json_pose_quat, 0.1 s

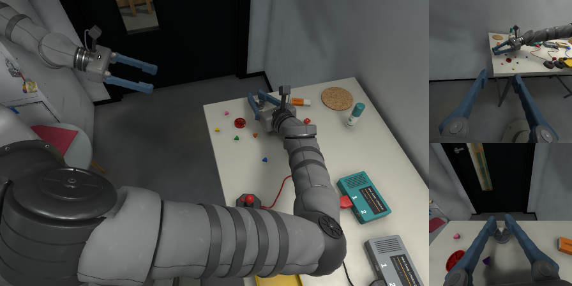R 645 -199 19, 55 77 -34, 81 -58 0, 20. L 454 56 144, 46 -79 -41, -87 -50 0, 60. Camera 57 -454 727, 44 33 -84, 53 -84 -5
{"right": {"position": [0.645, -0.199, 0.019], "rotation": [0.264, -0.726, -0.375, -0.512], "gripper": 0.020}, "left": {"position": [0.454, 0.056, 0.144], "rotation": [0.272, 0.727, -0.419, 0.471], "gripper": 0.060}}

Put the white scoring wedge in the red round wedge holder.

{"right": {"position": [0.645, -0.199, 0.020], "rotation": [0.264, -0.727, -0.375, -0.511]}}
